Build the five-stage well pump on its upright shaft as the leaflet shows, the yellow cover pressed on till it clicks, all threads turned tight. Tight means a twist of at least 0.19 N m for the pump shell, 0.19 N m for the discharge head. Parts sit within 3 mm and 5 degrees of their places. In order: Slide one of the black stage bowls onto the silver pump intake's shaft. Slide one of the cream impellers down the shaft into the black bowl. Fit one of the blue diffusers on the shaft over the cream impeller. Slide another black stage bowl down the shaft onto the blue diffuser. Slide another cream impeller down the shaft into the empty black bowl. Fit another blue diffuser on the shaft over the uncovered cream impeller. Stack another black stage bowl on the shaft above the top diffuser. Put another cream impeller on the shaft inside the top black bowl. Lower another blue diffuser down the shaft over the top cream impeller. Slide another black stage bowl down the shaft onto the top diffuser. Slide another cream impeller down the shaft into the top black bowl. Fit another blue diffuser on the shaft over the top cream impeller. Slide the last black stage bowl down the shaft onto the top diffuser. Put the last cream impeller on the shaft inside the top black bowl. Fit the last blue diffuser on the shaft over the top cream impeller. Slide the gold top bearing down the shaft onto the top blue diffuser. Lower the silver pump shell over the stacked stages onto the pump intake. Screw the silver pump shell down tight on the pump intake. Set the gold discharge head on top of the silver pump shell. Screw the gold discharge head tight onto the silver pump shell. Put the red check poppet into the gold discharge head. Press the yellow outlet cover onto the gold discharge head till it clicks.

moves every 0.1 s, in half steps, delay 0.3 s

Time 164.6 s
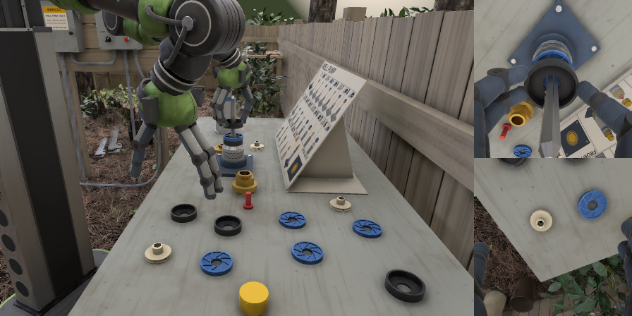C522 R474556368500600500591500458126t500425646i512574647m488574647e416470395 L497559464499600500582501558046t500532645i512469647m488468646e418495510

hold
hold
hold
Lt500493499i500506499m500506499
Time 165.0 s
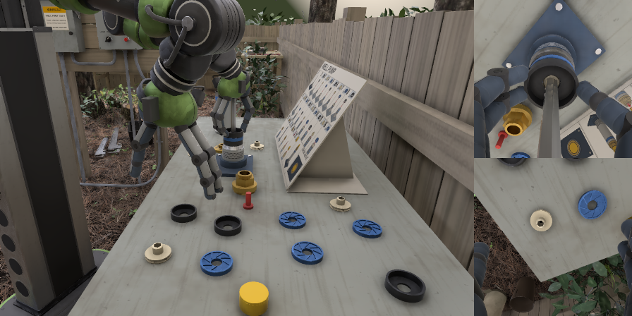C522 R474556368500600500591500458126t500425646i512574647m488574647e416470395 L497565463499600500582501558046t500532645i512469647m488468646e418495509

L496498502t500498500i500502500m500502500
Lt500501500i500499500m500499500
L497492503t500502500i500498500m500498500
L498472506t500503500i500497500m500497500
L497450516t500504500i500496500m500496500
L497448549500502500500t500504500i500496500
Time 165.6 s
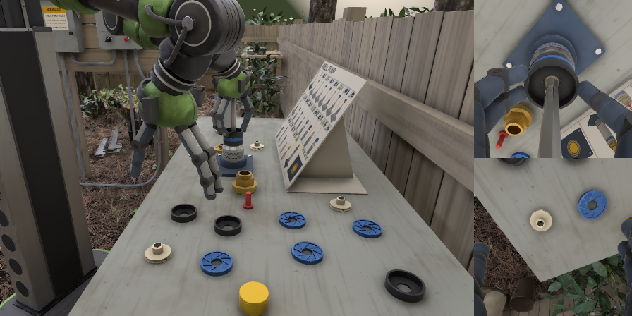C522 R474556368500600500591500458126t500425646i512574647m488574647e416470395 L497565463499600500582501558048t500533645i512468647m488468647e418495509

L498464586t500503500
L510498611500502500500
L529524614498502499500t500501500m500499500
L548546606
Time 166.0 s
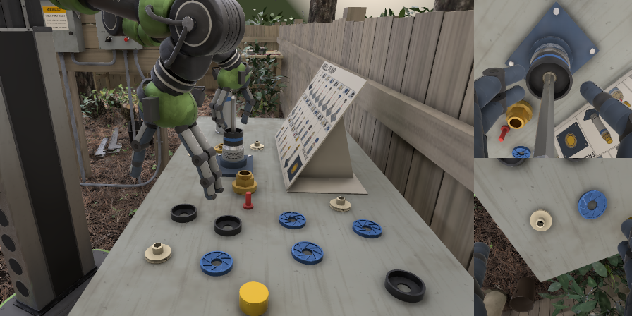C522 R474556368500600500591500458126t500425646i512574647m488574647e416470395 L497560465499600500582501558055t500536645i512465647m488464647e416496511

L563554594
L570560585501498498500
L571562578503498497500
L558562565
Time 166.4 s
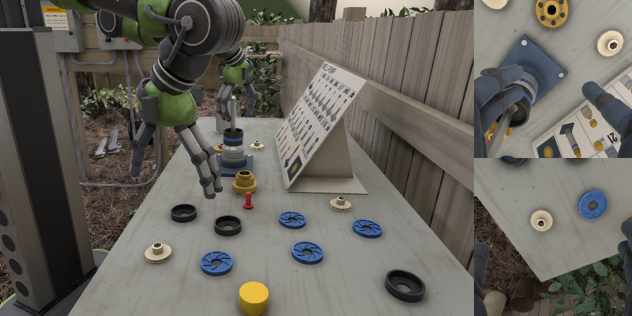C522 R474556368500600500591500458126t500425646i512574647m488574647e416470395 L501561485499600499583501556059t500538645i512463647m488463647e412497518

L541556548
L521538528
hold
hold
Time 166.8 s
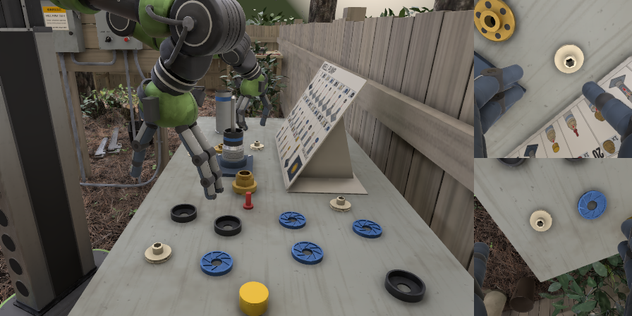C522 R474556368500600500591500458126t500425646i512574647m488574647e416470395 L513572499499600499582501557059t500538645i512463647m488463647e419496517

hold
hold
hold
hold
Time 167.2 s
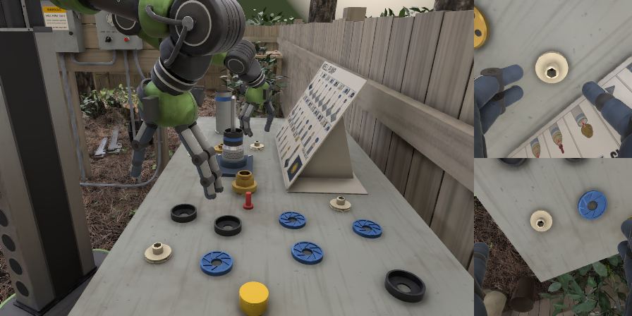C522 R474556368500600500591500458126t500425646i512574647m488574647e416470395 L516577503500600500582500557059t500538645i512463647m488463647e423495517

L500510500t500495500i500505500m500505500
L500518500
L498524499t500495500i500505500m500505500
L497524500t500495500i500505500m500505500
L497524500t500495500i500505500m500505500
L499520502t500495500i500506500m500505500
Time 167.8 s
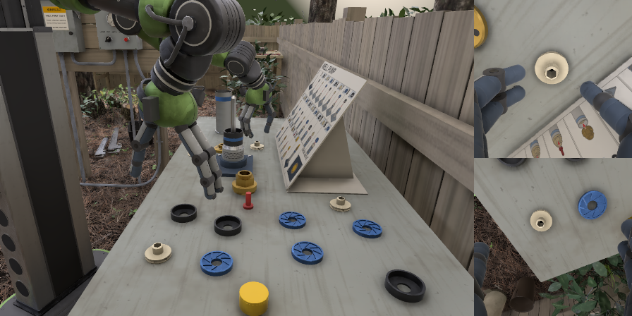C522 R474556368500600500591500458126t500425646i512574647m488574647e416470395 L516578503500600500582500557055t500536645i512465647m488465647e423495516

L500518500t500495500i500506500m500505500
L500516500500498500500t500495500i500506500m500505500
L499514502t500495500i500506500m500505500
L497510500t500495500i500506500m500505500
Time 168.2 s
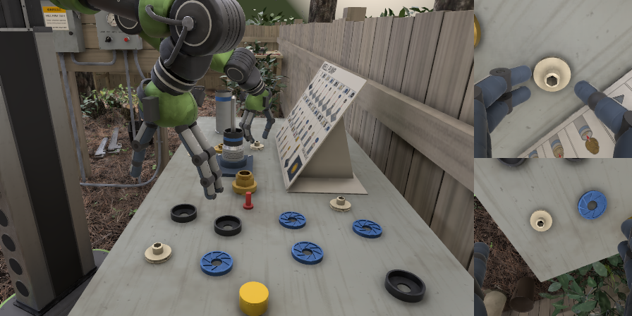C522 R474556368500600500591500458126t500425646i512574647m488574647e416470395 L516583502500600500582500557041t500530645i512471647m488471647e425494516

L497508500t500495500i500506500m500505500
Lt500495500i500506500m500505500
Lt500495500i500506500m500505500
Lt500495500i500506500m500505500
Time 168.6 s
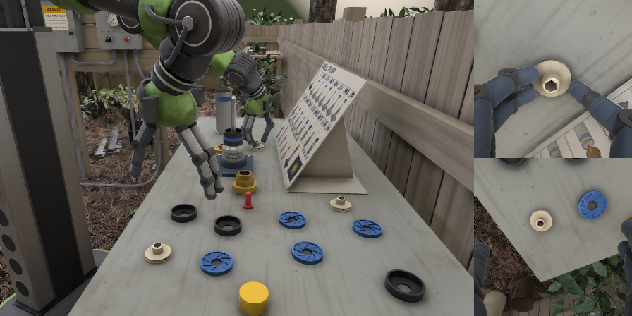C522 R474556368500600500591500458126t500425646i512574647m488574647e416470395 L517586503500600500582500558029t500523645i512479647m488477647e427494515

L499500502t500495500i500506500m500505500
Lt500495500i500506500m500505500
Lt500501500i500506500m500505500
Lt500501500i500501500m500505500
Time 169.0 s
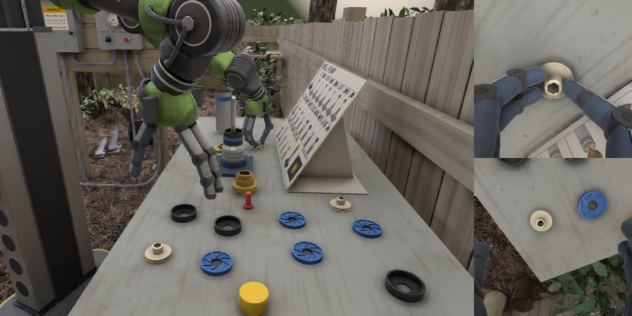C522 R474556368500600500591500458126t500425646i512574647m488574647e416470395 L516587502500600500582500558017t500518645i512485647m488483647e427494515

Li500500499m500505500
L499498502m500506500
L497484500t500497499i500504499m500502499
L497466497t500492497i500507498m500504498
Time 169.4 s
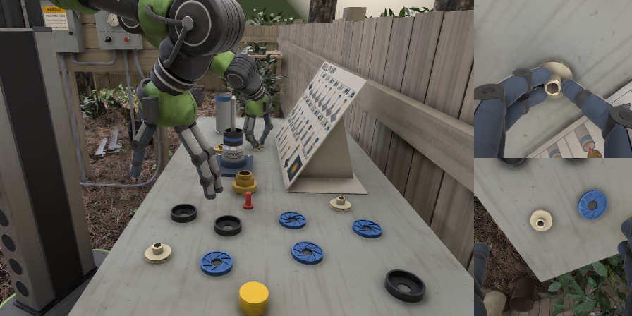C522 R474556368500600500591500458126t500425646i512574647m488574647e416470395 L517587502500600500582500558011t500517646i512490647m488488647e427494515

L494444485
L488426470t500491497i500506498m500505497
L483410448i500507497m500506497
L480400432t500491497i500508497m500507497
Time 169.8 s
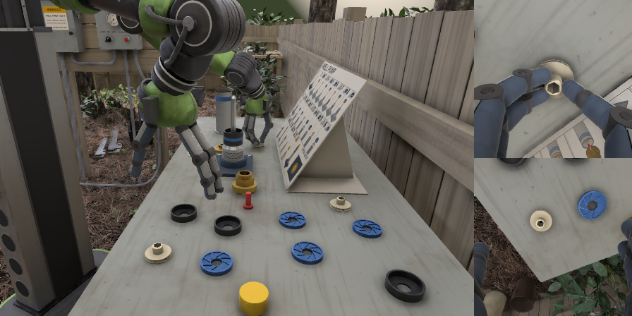C522 R474556368500600500591500458126t500425646i512574647m488574647e416470395 L517585503500600500582500558010t500517646i512490647m488490647e426494516

L481394425t500490496i500509496
L483390422i500510496m500508496
L484388425t500489495m500509496
L482388424t500489496
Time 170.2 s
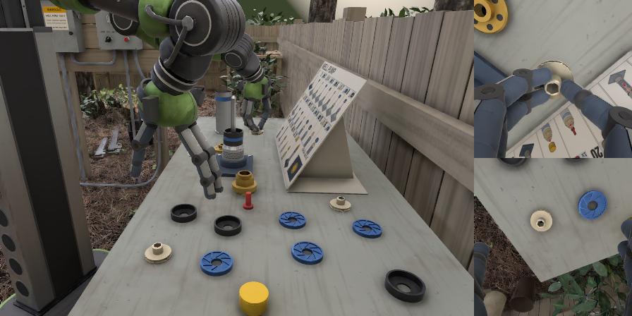C522 R474556368500600500591500458126t500425646i512574647m488574647e416470395 L514570495500600500582500558008t500515645i512490647m488490646e421495516

L476392421499498502500m500508497
L467400417
L460414413
L454428414
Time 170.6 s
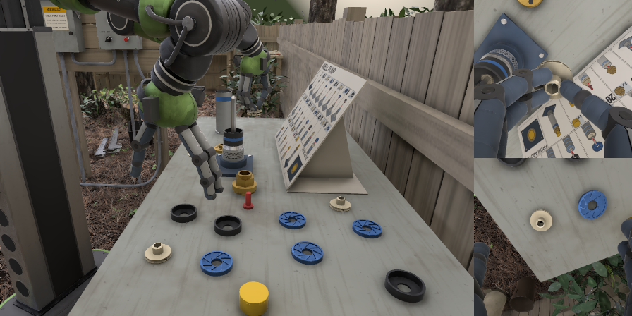C522 R474556368500600500591500458126t500425646i512574647m488574647e416470395 L512551481501600500582500558007t500515645i512490646m488491646e421495513

L456452424
L462474439
L476490463
L487498484
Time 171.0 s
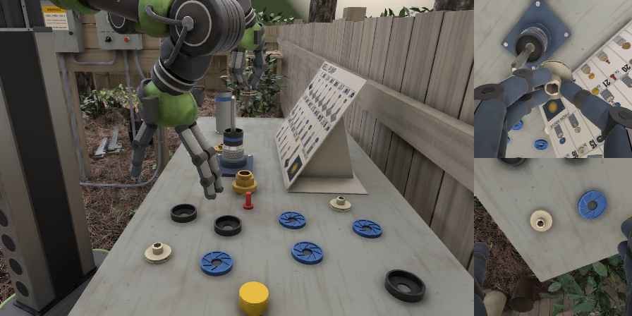C522 R474556368500600500591500458126t500425646i512574647m488574647e416470395 L506535466500600500581500558007t500515645i512490646m488490646e423494507

hold
hold
hold
hold
